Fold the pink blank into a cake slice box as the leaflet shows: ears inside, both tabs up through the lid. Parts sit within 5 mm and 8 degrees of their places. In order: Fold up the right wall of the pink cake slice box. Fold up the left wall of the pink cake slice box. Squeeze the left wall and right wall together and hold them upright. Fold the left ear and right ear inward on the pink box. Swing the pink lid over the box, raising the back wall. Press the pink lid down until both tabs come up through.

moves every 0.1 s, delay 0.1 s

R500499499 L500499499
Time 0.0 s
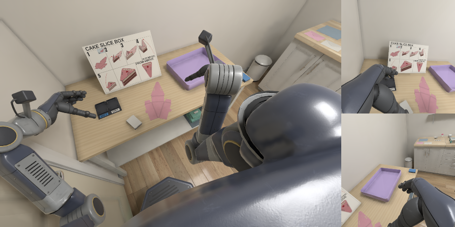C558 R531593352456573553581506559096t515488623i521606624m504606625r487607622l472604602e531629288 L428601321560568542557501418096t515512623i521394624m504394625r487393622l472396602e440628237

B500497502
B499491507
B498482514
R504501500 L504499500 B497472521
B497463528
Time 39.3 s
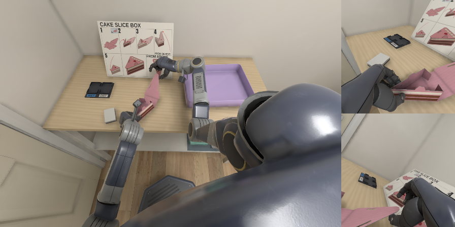C558 R482630393440579516427439531026t515518624i515575625m506543574r491541566l479539559e533623305 L461651338531578554592491461016t517466623i521433625m504437625r487440621l473438609e451632226

R491480482495496502500
R489477479494495502500
R491479480495495502500
R495487488497497502500 Lt498489497
R498495495
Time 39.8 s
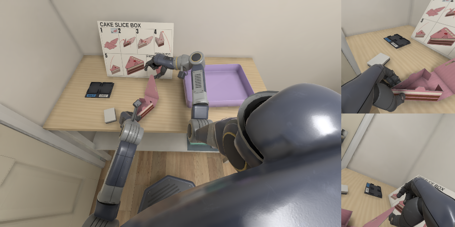C558 R478621384437578505427439531026t515518624i515575625m506543574r491541566l479539559e532623304 L461651338531578554592491461016t517466623i521433625m505437625r487440621l473438609e452632226

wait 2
Lt498492497i500505499m500503499
Lt499497499i500502500m500501500
Lt500501500i500499500m500499500r500499500l500499500
Lt500502500i500498500m500498500r500497500l500497500
Lt500503500i500496500m500496500r500496500l500496500
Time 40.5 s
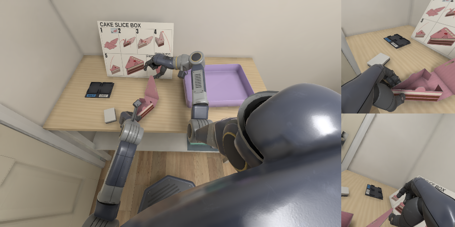C558 R478620383437577505427438531026t515518624i515575625m506543574r491541566l479539559e532623304 L461651338531578554592491461017t516467624i521433626m504436625r487440621l473438609e452632226

Lm500497500
hold
Lt500501500
hold
hold
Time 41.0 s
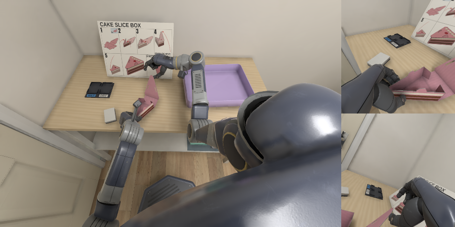C558 R478620383437577505427438531026t515518624i515575625m506543574r491541566l479539559e532623304 L461651337531579554592491461025t516470624i521429626m504432625r487436621l473434609e452632226

R499499498
R495496490497498501500 Li500501499
R491492482495496502500 Lt501499500
R490489478495495502500
R491490479495495502500
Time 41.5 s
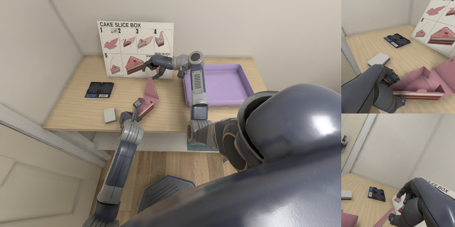C558 R476618379435576500427439531026t515518624i515575625m506543574r491541566l479539559e532623303 L461651337531579554592491461025t516471624i521429625m504432625r487436621l473434609e452632226

R494494487
R498498495
hold
Lt500499500i499501501
R500502500499500500500 Lt500500499i499499501m500499500r500498500l500498500
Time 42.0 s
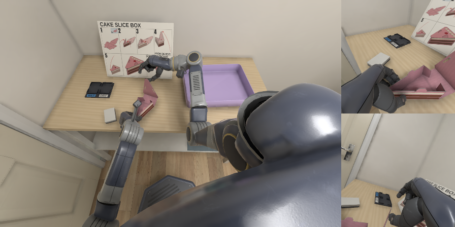C558 R473616374434575493427439531026t515518624i515575625m506543574r491541566l479539559e532624302 L461651337531579554592491461025t517471624i521429625m504432625r487436621l473434609e452632226

R500515506497498499500
R501530512496497498500 Lt500501500i500499500
R501537510495500497500
R501538506495503496500
R500537502495505495500
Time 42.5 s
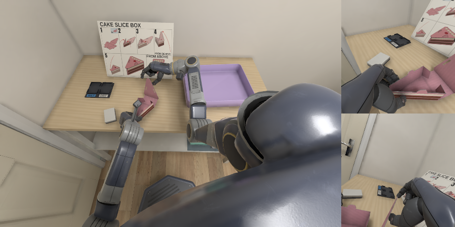C558 R474630378437576487425444534026t515518624i515575625m506543574r491541566l479539559e532623304 L461651337531579554592491461027t516472624i520427626m504431625r487434621l473433609e452632225

R500534499496506496500
R499527498498504497500 Li501500500
R499520498499503498500 Lt500499500
R499508498
R499499497
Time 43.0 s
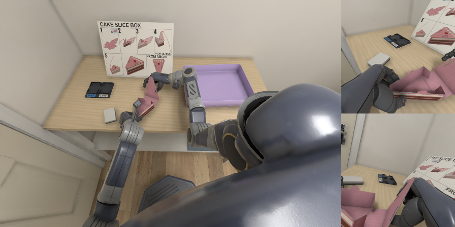C558 R474645378440579487425450543026t515518624i515575625m506543574r491541566l479539559e532625301 L461651337531579554592491461028t516472624i521427626m504431625r487434621l473433609e452632226

R498493495 Li500501499
R497491493
R497490492500499500500t501500500
R496491491500498500500
R495491490500498500500 Lt500499499
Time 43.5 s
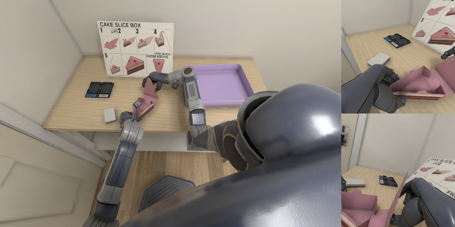C558 R473642376440579487424450542026t514519624i515575625m506543574r491541566l479539559e532626299 L461651337531579554592491461027t516472624i521428625m504431625r487434621l473433609e452632226

R496492490500498500500
R498495493
Li499501500
hold
hold
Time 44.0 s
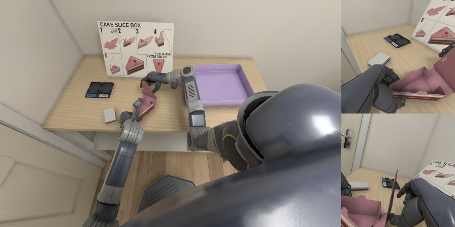C558 R471639372441579485423450541026t514519624i515575625m506543574r491541566l479539559e532626298 L461651337531579554592491461027t516471623i520428625m504431625r487434621l473433609e452632226

Rt502500500
Lt501500501i500501501
L500499498
Rt501499500
L500499499i501500500
